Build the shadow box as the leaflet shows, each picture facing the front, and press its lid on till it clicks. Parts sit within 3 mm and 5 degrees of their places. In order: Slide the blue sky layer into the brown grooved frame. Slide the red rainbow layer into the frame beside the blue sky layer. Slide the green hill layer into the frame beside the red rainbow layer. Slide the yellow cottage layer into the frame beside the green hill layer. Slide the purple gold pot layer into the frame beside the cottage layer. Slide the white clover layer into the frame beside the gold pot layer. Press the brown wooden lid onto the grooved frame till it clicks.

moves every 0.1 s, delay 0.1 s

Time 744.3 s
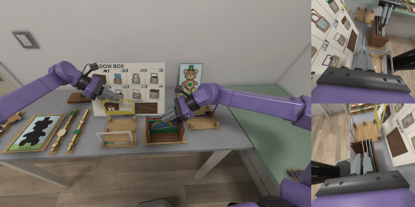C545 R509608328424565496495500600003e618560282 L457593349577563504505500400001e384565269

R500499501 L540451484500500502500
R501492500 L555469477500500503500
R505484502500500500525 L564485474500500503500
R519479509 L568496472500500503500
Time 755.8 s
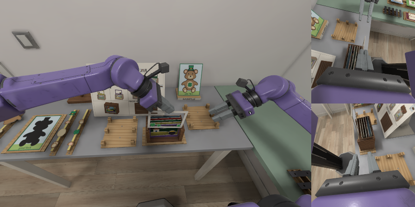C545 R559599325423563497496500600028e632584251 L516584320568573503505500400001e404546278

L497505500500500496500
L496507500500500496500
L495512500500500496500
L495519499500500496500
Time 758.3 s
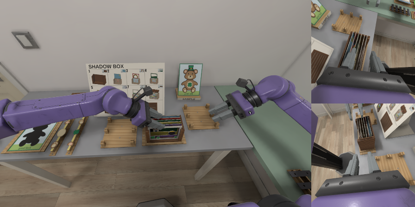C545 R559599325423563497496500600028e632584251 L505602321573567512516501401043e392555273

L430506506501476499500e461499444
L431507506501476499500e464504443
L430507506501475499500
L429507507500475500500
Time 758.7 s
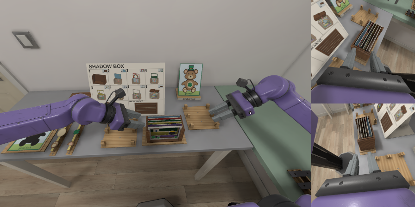C545 R559599325423563497496500600028e632584251 L483603323568566532541501409043e378555256

L428508508500475500500
L428508513500475500500
L428510517501475500500
L429511524501476500500
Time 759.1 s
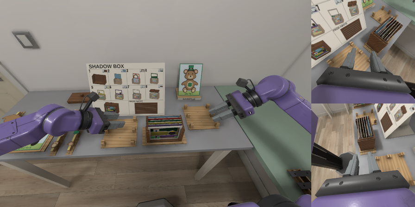C545 R559599325423563497496500600028e633584251 L460605325558565550564501423043e370561238

L430512529501477500500
L432512534501477500500
L434513538500478500500
L436514541500479500500
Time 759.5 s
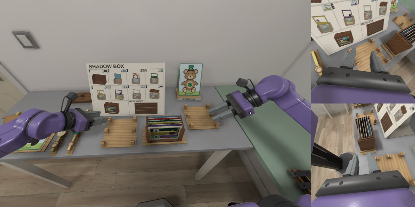C545 R559599325423563497496500600028e633584251 L438609334544563564582501442043e367568229

L438514544500480500500
L441514547501481500500
L443514549501481500500
L445514551501482500500
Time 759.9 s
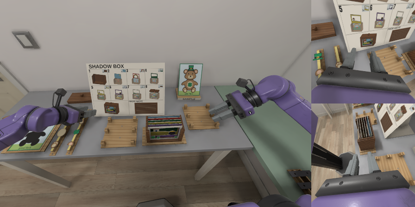C545 R559599325423563497496500600028e632584251 L418613347529563572592501462043e367568232

L447514553501483500500
L449514554501484500500
L451514555501484500500
L453514556501485500500
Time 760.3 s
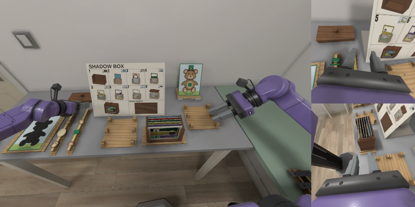C545 R559599325423563497496500600028e632584251 L401617363516562577598500480043e370564243

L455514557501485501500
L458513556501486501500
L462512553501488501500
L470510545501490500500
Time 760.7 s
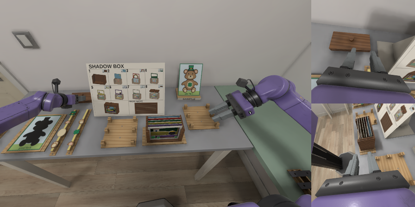C545 R559599325423563497496500600028e632584251 L387622381503562578600500496043e377564258

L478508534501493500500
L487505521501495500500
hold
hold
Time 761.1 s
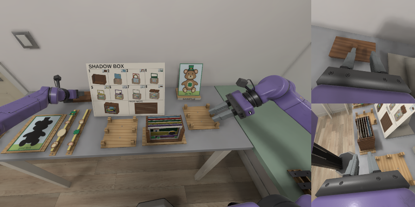C545 R559599325423563497496500600028e632584251 L378625393496562579600500505043e384569269

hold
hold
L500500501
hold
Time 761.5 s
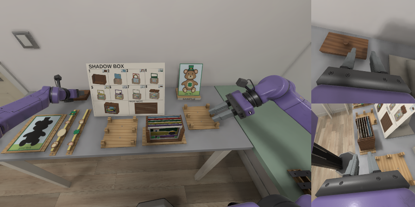C545 R559599325423563497496500600028e632584251 L378625394495561579600500506043e384569270

hold
B507500498
B520500493
B531500489
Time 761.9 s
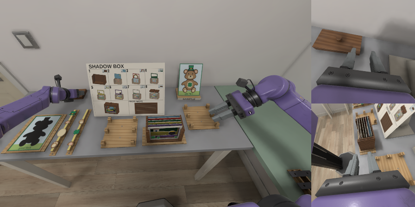C545 R559598325423563497496500600028e632584252 L378625395495561579600500506043e385569271

B531500488
B519500492
hold
hold
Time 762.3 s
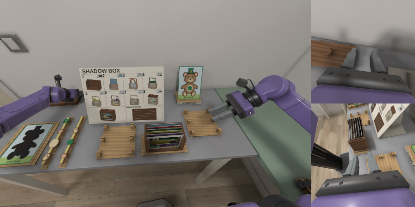C546 R559599324423563496496501600028e633584248 L378627393495562578600500506043e385569267

hold
hold
hold
hold
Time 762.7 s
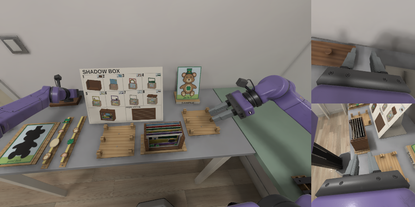C545 R559598325423563497496500600028e632584252 L378625395495561579600500507043e384569271

hold
hold
hold
hold
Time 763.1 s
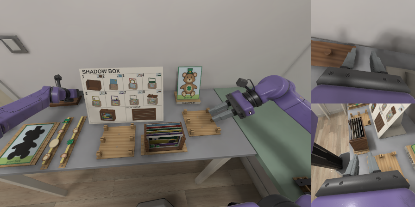C545 R559598325423563497496500600028e632584252 L378625395495561579600500506043e385569271

L492501499500498500507
L483500496500494500500
L465499492499489500500
L451500490499484500500
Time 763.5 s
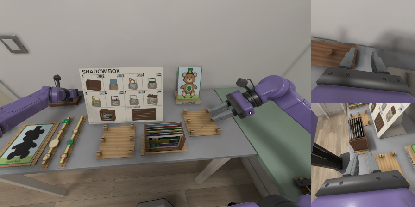C545 R559599325423563497496500600028e632584251 L376625394493561579600500508050e384569270

L439502489498480500500
L437505491498480500500
L448509500499484500500
L464515509499490500500
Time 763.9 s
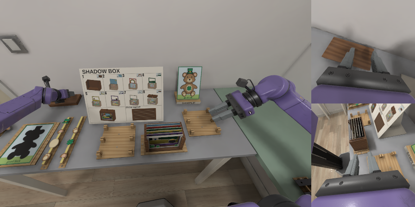C545 R559599325423563497496500600028e632584251 L359626391479563575596500527050e385569270

L480519513500495500500
L490521513
L496517508
hold
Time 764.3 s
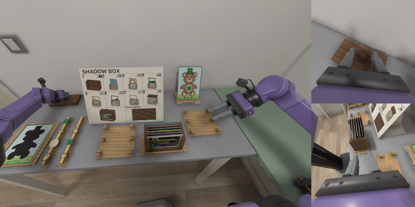C545 R559599325423563497496500600028e632584251 L350631394473563572594500535050e390577276

L500504501
L500501500
hold
L500501500500500500460
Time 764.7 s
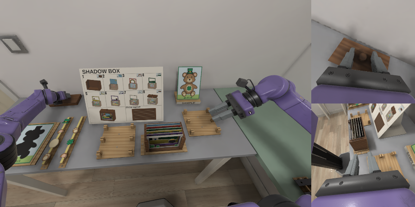C545 R559599325423563497496500600028e632584251 L349633395472563573593500536050e392580278

L500500500500500500460
L500500500500500500461
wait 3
L500499500
L500492500
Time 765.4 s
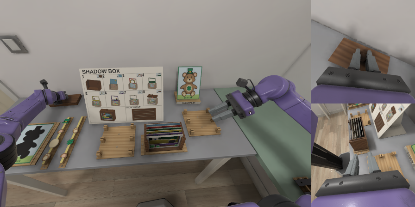C545 R559599325423563497496500600028e632584251 L349633395472563573593500536020e392580278

L501482498
L505467490
L512457477
L520457461
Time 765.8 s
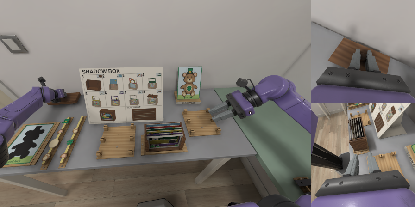C545 R559599325423563497496500600028e633584251 L350627393472563573593500536020e390576276

L527465447499500500500
L532473439
L534477437
L535478437
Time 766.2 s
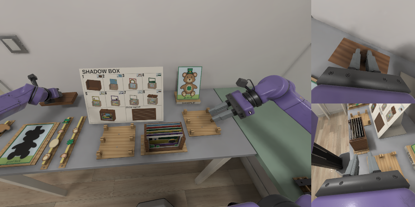C545 R559599325423563497496500600028e632584251 L358616378472563572593501536020e379560260

L536478438
L538478439499501500500
L541478441
L546479445
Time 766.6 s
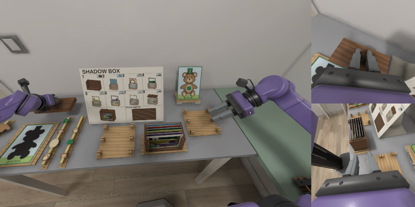C545 R559599325423563497496500600028e632584251 L369609358472563572593501536020e371557239

L551481450499500501500
L558483457e495516479
L563485464498500501500e498506493
L567487472e503487507
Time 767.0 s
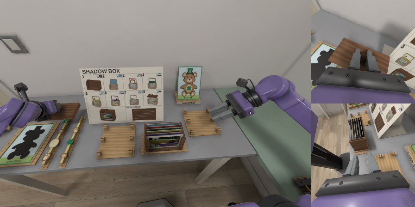C545 R559599325423563497496500600028e633584251 L385603342472563572594502535020e368564226

L570490478
L572493484498501501500
L573494489
L574496492498501501500
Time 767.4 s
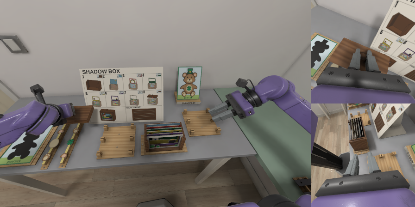C545 R559599325423563497496500600028e633584251 L408600335471564571594503535020e370557230

L575496493
L575496493498501500500
L575496493
L575496492498501501500
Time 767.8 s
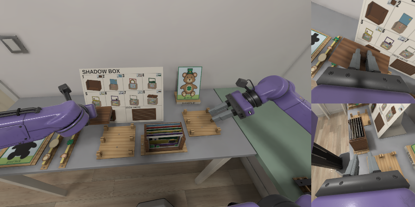C545 R559599325423563497496500600028e632584251 L431598333471565570594505535020e380541245

L575496493
L575495493
L575495493499501500500
L574495493498501500500
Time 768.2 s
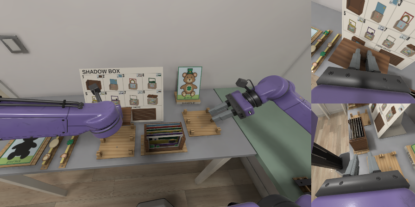C545 R559599325423563497496500600028e632584251 L455597330470566569594506534020e397531259

L574495493
L574495493
L574496493499501501500
L571498491
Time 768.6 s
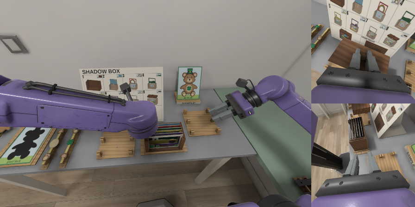C545 R559599325423563497496500600028e632584251 L479595328470567568594507534020e417527270

L567501489499501501500
L560505487499501500500
L552509486499501500500
L541511486
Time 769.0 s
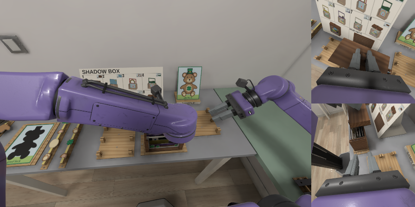C545 R559599325423563497496500600028e632584251 L500596325470567567594509533020e437527275

L531511488
L518507492
L509504496
L502501499
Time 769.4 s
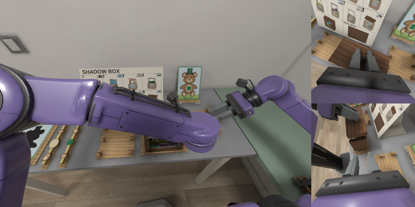C545 R559599325423563497496500600028e632584251 L510599321470568567594509533020e449529276

hold
hold
hold
L500504499
L500508499500501501500
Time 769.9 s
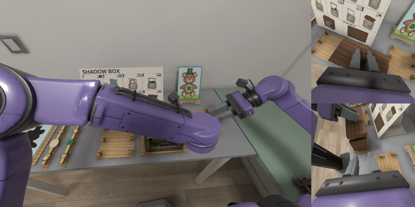C545 R559599325423563497496500600028e632584251 L510599321470568567594509533020e449529276

L500512499
L500511499
L498509498
L497505496501500499500
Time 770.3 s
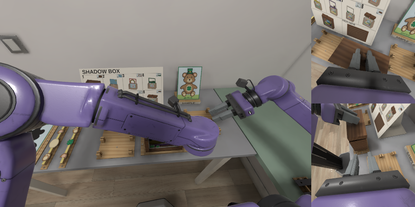C545 R559599325423563497496500600028e632584251 L510602321470567568594510532020e450530277

L496504495503500497500
L497504495505500496500e497497498
L498504496506500496500
L498504498506500496500
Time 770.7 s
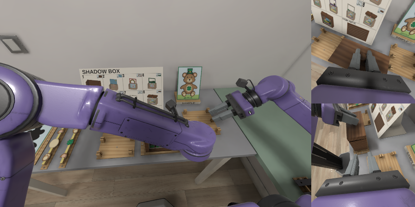C545 R559599325423563497496500600028e632584251 L509604319472566570595506532020e449531277

L499503499504500497500
L499502500503500498500
hold
L500500500
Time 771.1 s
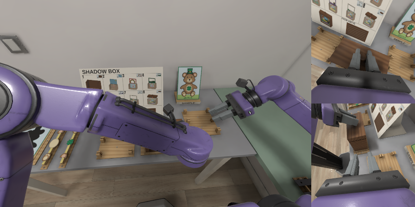C545 R559599325423563497496500600028e632584251 L509605319474563573595501532020e449530277

hold
hold
L500503500
L500506500
L500509500
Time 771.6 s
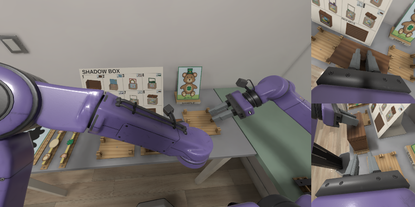C545 R559599325423563497496500600028e632584251 L509605319474563573595501532020e449530277

L499511500
L499513500
L500513500
L500514500
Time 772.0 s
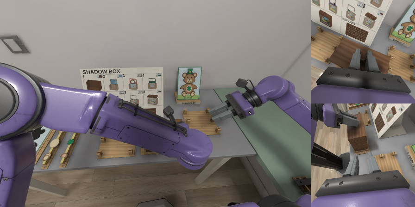C545 R559599325423563497496500600028e633584252 L509606320474561575595500532021e450531278

L500513500
L500509500
L500505500
L500503500
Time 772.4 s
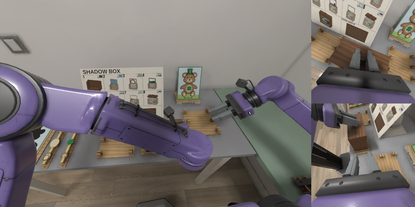C545 R559599325423563497496500600028e633584252 L509606320474561575595500533021e451531278

L500500500
L500498500
L500497500
L500496500
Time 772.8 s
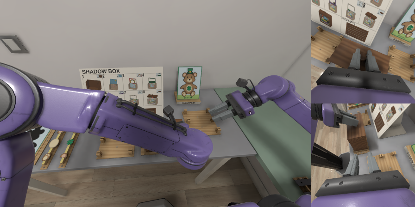C545 R559599325423563497496500600028e632584251 L509606319474563574595500532020e450530277

hold
hold
hold
hold
L500501500
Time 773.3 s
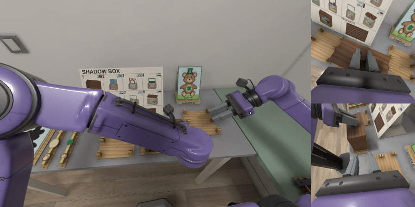C545 R559599325423563497496500600028e632584251 L509605319474563573595501532020e449530277

L500503499500500500524
hold
L499502499
hold
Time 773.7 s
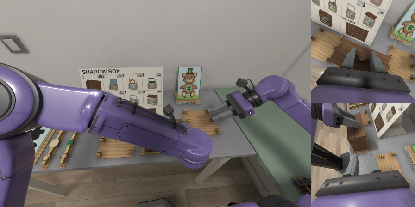C545 R559599325423563497496500600028e632584251 L509606319474563573595501532044e449530277

L499500500
L500494500
L499484499
L495468498
L489455495
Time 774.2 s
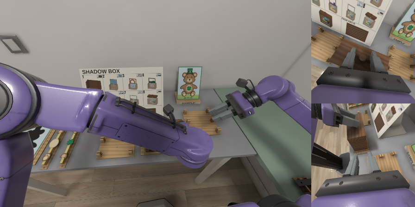C545 R559599325423563497496500600028e632584251 L509604319474563573595501532044e449530277

L481447491
L475447488
L476457489
L481469491
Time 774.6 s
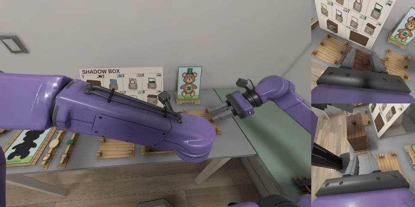C545 R559599325423563497496500600028e632584251 L504589317475563573595501532044e440523271

L489483495
L495491498
hold
hold
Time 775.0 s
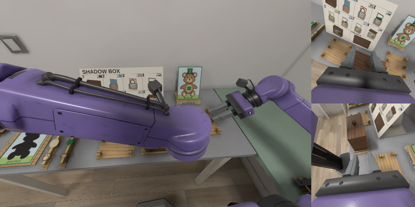C545 R559599325423563497496500600028e632584251 L499581315475563573595501532044e434520267

hold
hold
hold
hold
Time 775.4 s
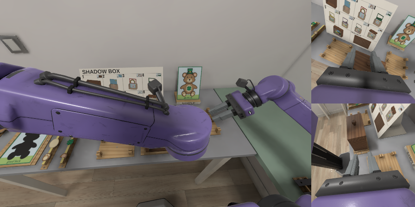C545 R559599325423563497496500600028e632584251 L499581315474563573595501532044e434520267

hold
hold
hold
hold
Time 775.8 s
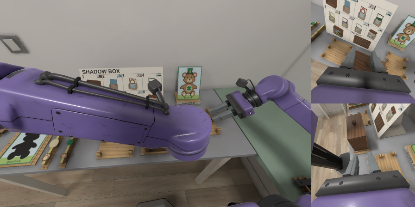C545 R559599325423563497496500600028e632584251 L499581315474563573595501532044e434520267

done
